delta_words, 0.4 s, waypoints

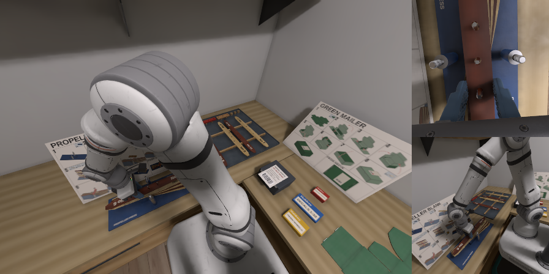R -281 578 244, 15 99 8, 47 0 -88, 33. Base. Camera 660, 0 71 70, 100 0 0

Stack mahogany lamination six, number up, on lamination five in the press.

R down 11 close 33 B500500500
